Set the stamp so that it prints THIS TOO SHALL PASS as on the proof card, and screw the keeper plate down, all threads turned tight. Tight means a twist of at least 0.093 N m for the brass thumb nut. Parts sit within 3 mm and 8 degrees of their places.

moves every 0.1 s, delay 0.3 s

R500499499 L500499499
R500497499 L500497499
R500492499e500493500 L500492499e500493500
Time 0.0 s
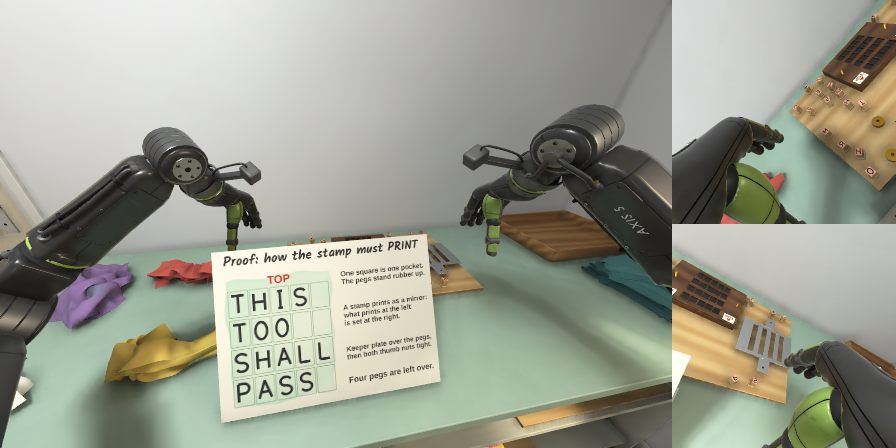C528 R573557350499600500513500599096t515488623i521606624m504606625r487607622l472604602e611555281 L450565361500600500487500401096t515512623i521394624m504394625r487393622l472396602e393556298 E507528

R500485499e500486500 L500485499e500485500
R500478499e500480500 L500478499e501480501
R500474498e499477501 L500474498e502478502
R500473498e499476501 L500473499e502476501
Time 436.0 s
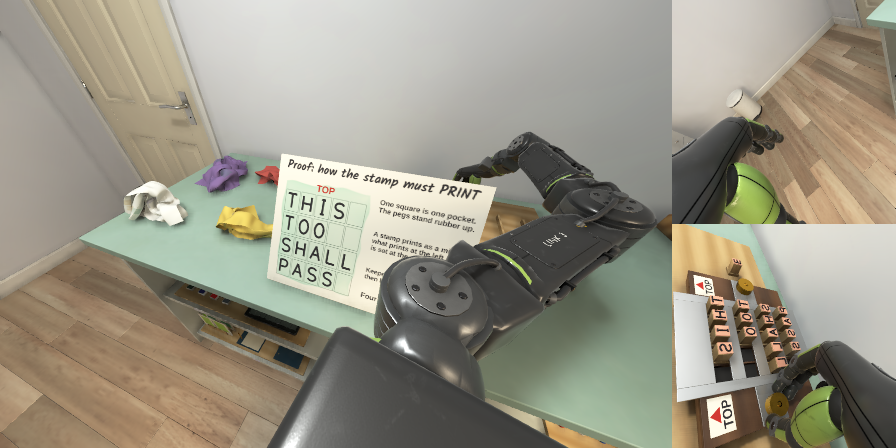C540 R602602406498600501466499594019t514529625i524564626m507564625r490540566l478539559e595553312 L357560235500600500586500449096t515512623i521394624m504394625r487393622l472396602e393552158 E440540

R500498499500540500500t502517496i499494498m499496498r500500497l501500497
R499498500500542500500t502519494i498492497m499493497
R498498500501543500500i498490497r500500497
R499498501501544500500t502518494i498489496m500493497r500500497l501501498
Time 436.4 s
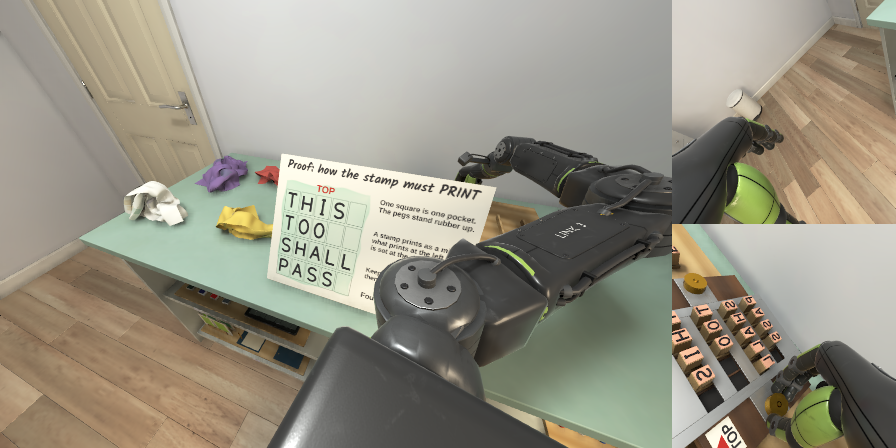C540 R602602406498600500509500600018t515530625i524563626m507562625r490540566l478539559e596544308 L357560235500600500586500449096t515512623i521394624m504394625r487393622l472396602e393552158 E440540

R499497501500545500500l501501498
R499497500500545500500i498489497r500500497l500500498
R499497500501543500500r500500497l500500498
R499497500501536500500
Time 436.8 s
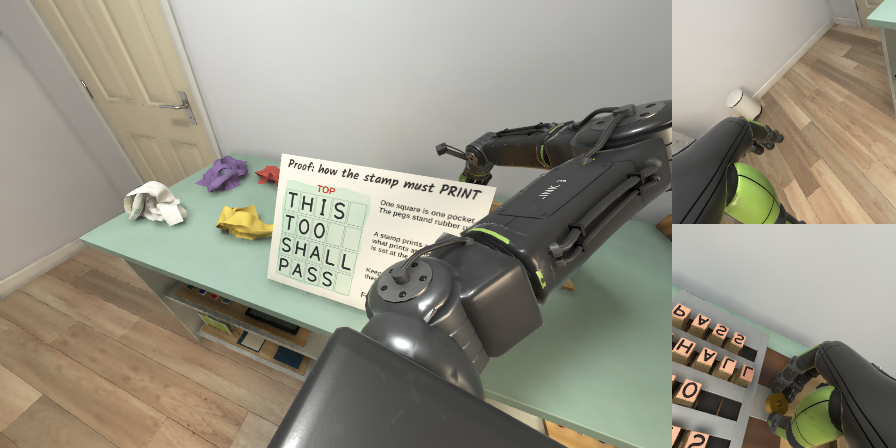C540 R602602406498600500567501574016t514531624i524563625m506561625r490540562l479540555e588526315 L357560235500600500586500449096t515512623i521394624m504394625r487393622l472396602e393552159 E440540

R499497499500528501500t504518494r500501497l500501498
R499497499500517501500
Rt504515496i499491497m500495498
R499497499500501500500t503513497m500496499r500501499l500501499
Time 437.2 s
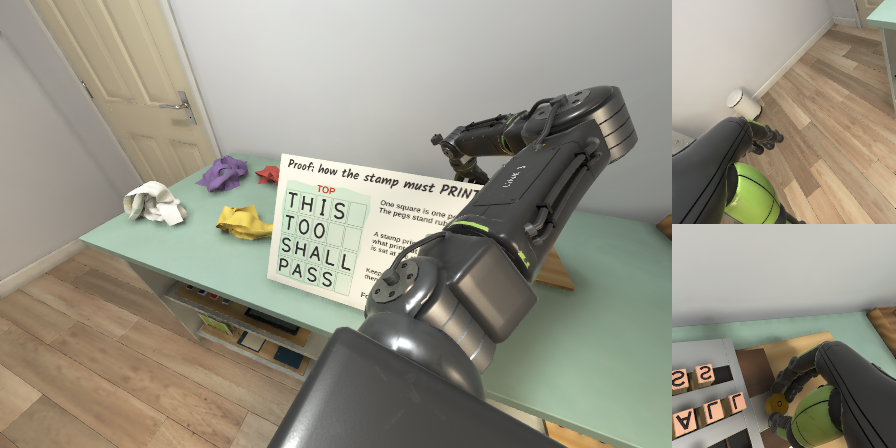C540 R602602406499600501597501525016t513531624i524563626m506561625r490540559l479540553e579525326 L357560235500600500586500449096t515512623i521394624m504394625r487393622l472396602e393552158 E440540

Ri499492497
Rt503512497i498493498
R499498499500499500500t501505498i499497499m500498499
R499497499500497500500t500499500i500501500m500500499r500499500l500499501
R499497500500491500500t500497500i500502500m500502500
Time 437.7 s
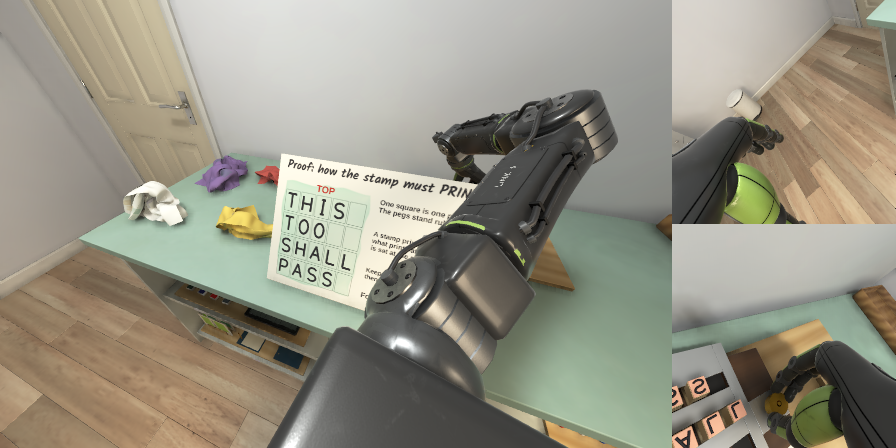C540 R602602406498600501599502515016t514531625i525563626m506562625r490541557l478541551e577526329 L357560234500600500586500449096t515512623i521394624m504394625r487393622l472396602e393552158 E440540

R500496500500483500500t500496500i500504500m500504500
R500496500500473500500t501492500i500507500m500508500r500500503l500500502
R499497500500465500500t501495500m500508500r500499504
R500498499500460500500i499503500m500504500r500500507l501499505
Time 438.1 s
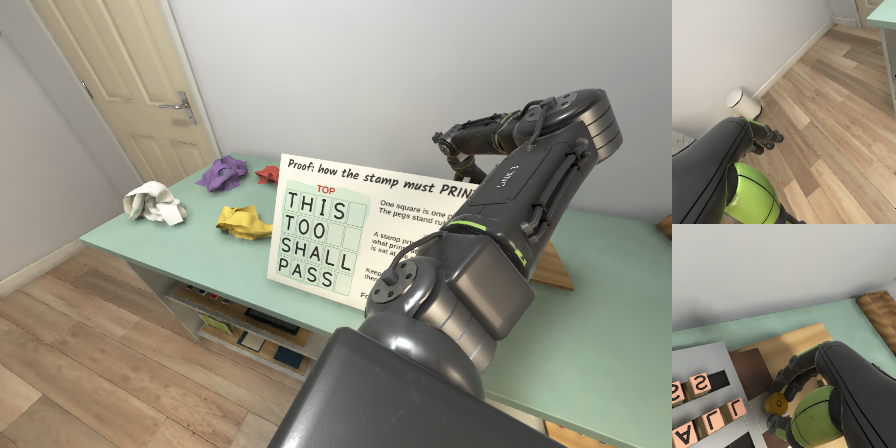C540 R602601406498600501597502525021t514529625i524565626m506564625r490541557l478541552e579525326 L357560234500600500586500449096t515512623i521394624m504394625r487393622l472396602e393552158 E440540

R500499499500458501500l501499503
R499499499500459501500l500500503
R500499499501462500500r500500502l500500502
R500499499501464500500r500500502
